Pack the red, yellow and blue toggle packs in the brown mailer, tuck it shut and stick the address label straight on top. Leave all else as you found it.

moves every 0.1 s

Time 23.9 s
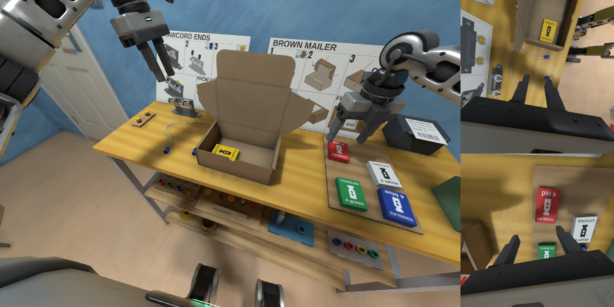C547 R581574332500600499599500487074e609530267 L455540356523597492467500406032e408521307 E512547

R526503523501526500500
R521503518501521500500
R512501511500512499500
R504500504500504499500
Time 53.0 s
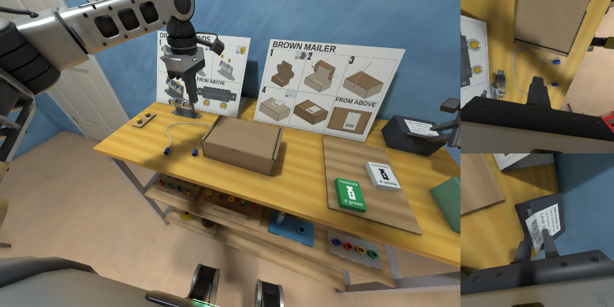C547 R652575340526576560530434569007e624519237 L470558358500600500466500406000e417516311 E512547

hold
hold
hold
R500498499
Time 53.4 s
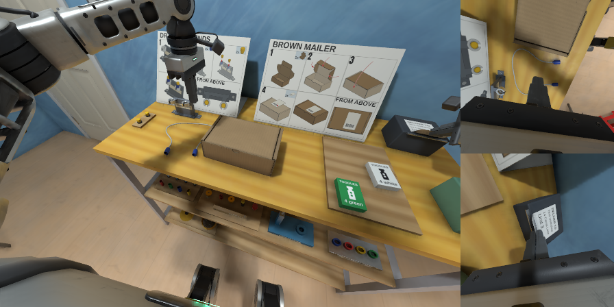C547 R652574340526575560530434569000e624519237 L470558358500600500466500406000e417516311 E512547

R500490498
R499479497
R499471497
R498468497
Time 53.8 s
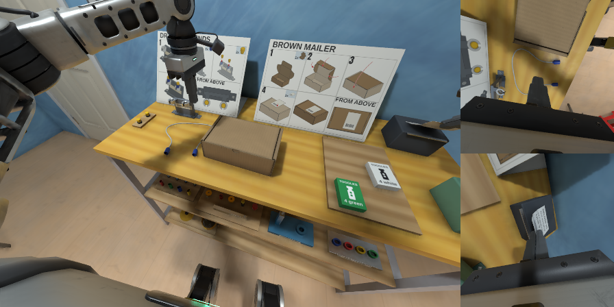C547 R652564339526575560530434569000e624517235 L470558358500600500466500406000e417516311 E512547

R496468493e500489490
R492468487
R485469479
R478472474
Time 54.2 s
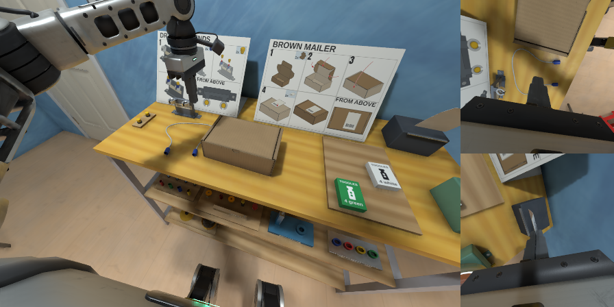C547 R646551332526575560530434569000e625514229 L470558358500600500466500406000e417516311 E512547

R469477477
R461484483
R452492490
R446498496
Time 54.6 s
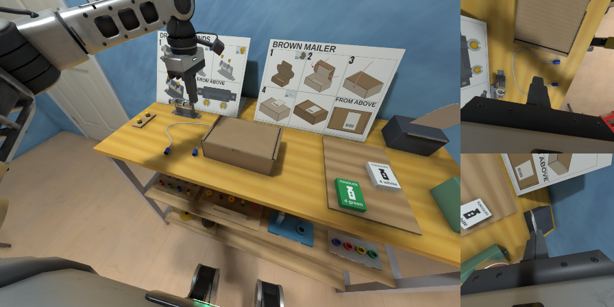C547 R628545326527575560530434569000e626515222 L470558358500600500466500406000e417516311 E512547

R441501500
R439504501e495483517
R439504502
R440503502
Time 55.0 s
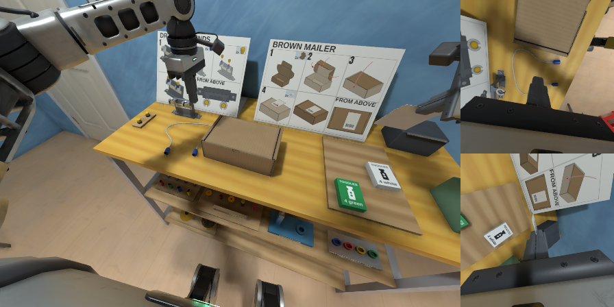C547 R602546326527575560530434569000e624509229 L470558358500600500466500406000e417516311 E512547

R440504501
R440503501
R439503502e478475538
R439503502
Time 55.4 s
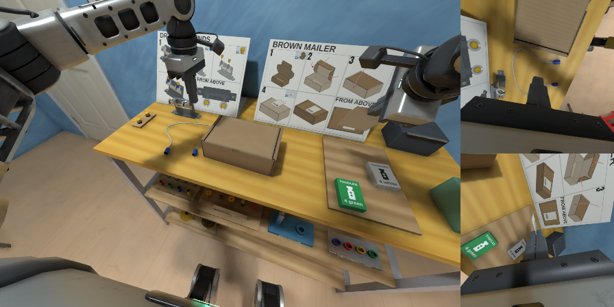C547 R576547327526575560530434569000e617500244 L470558358500600500466500406000e417516311 E512547

R439503501
R439504501
R440504503501500500500e459483540
R441504504502499499500e454485538
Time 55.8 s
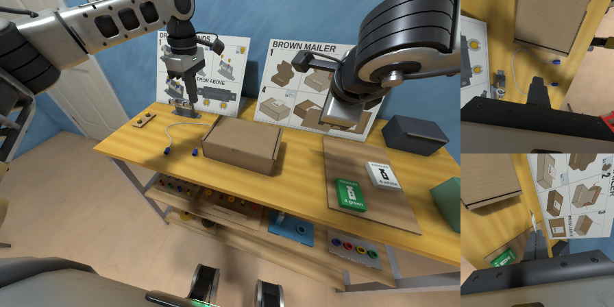C547 R550549328527575561530433568000e601492262 L470558358500600500466500406000e417516311 E512547

R442506507505499498500e450490537 L500500500
R443509511508499497500e446496536
R444511515512498496500e441501533
R446512518515497494500
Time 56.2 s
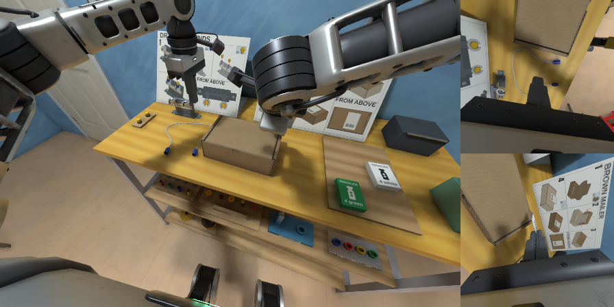C547 R526553333529564571525423559000e578490278 L470558358500600500466500406000e417516311 E512547

R452513518515497494500
R459511515513498495500
R477506509508499497500
R492502503
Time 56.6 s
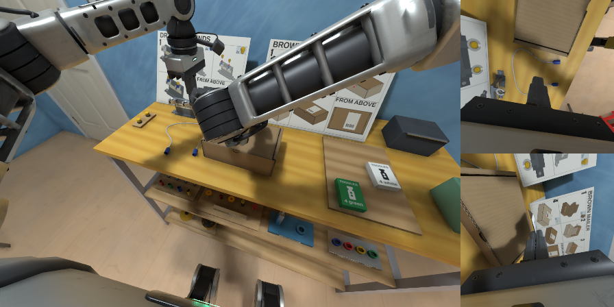C547 R512556338532550580518414547000e557494285 L470558358500600500466500406000e417516311 E512547

R500500501501499500500
hold
hold
R501505500 L515502499
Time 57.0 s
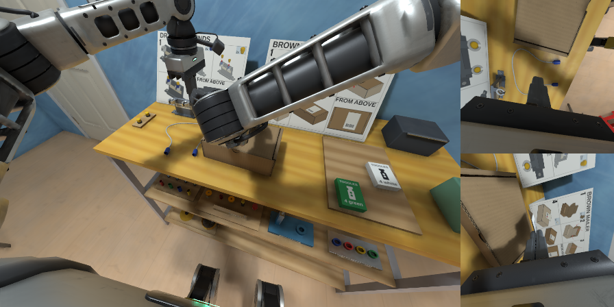C547 R512557338531550581518413547000e557494285 L470558358500600500466500406000e417516311 E512547

R501511500 L531505497500501500500
R500516499 L542507496
R499518497 L546507495
R498518494 L548508495500501500500e539499508
